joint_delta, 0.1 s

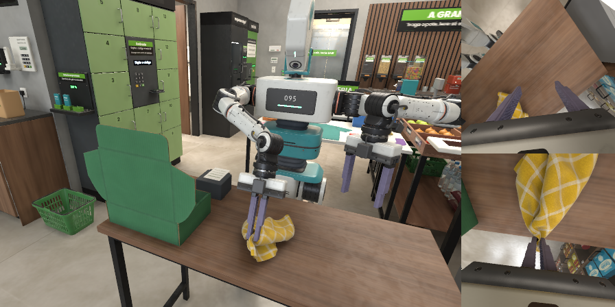R joints 94 -6 -111 50 86 -63 60, 646 37 96, 39 1 -92, -2 100 0, 10. L joints 97 59 -88 105 93 -95 13, 459 293 192, 6 1 -100, 56 83 4, 90. Torso joints 403. Base. Camera 1186 205 558, -85 -38 -36, -42 91 2

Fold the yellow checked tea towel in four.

R492492494479496513492495 L501500501500501499500500 B500500500
